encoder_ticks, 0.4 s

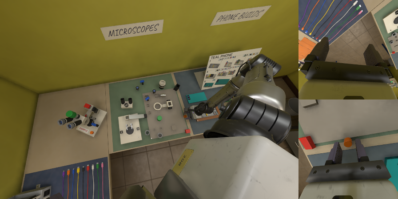R joints -14 73 -73 105 -48 -15 81, 87 -388 796, 27 33 -91, 77 -64 0, 37. L joints 62 85 -74 136 80 -83 51, 325 375 1142, 0 0 -100, 0 -100 0, 94. Torso joints 523. Base. Head -50 69. Camera 196 -43 1646, 23 -28 -93, -77 -64 0
1887,2884,1221,3244,1497,1873,2964,37,2749,3020,1207,3594,2955,1102,2625,94,523,0,0,2048,1479,2830

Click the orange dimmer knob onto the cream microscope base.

1926,2859,1186,3217,1506,1873,2960,37,2749,3020,1208,3593,2955,1102,2625,94,523,0,0,2048,1480,2830
